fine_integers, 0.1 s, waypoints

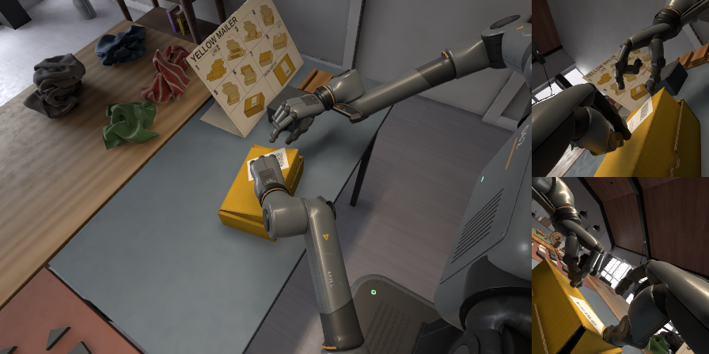R 550 -131 150, 35 61 -71, 35 62 71, 34, tips 17 12 124, 27 81 125, 6 44 75, -13 40 67. L 522 -26 128, 37 -29 -88, -68 57 -47, 0, tips 11 -47 119, 23 -39 119, 6 -45 64, -14 -43 57. Base. Camera 230 311 794, 37 -41 -83, -83 -55 -10
55007,-13088,15032,6936,26408,10937,3382,1667,1231,12374,2669,8131,12477,560,4395,7488,-1311,4036,6693,52220,-2595,12800,-12150,25858,-6384,0,1143,-4694,11874,2288,-3946,11941,560,-4481,6427,-1352,-4260,5701,0,0,0

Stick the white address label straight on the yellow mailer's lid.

54418,-15103,15531,7134,26298,10907,6242,1713,-781,12334,2895,10116,12483,560,4386,7398,-1314,3962,6661,52189,-2595,12855,-12328,25785,-6275,0,1292,-3753,12252,2349,-4906,12391,560,-4435,6624,-1353,-4213,5895,3,-1,4
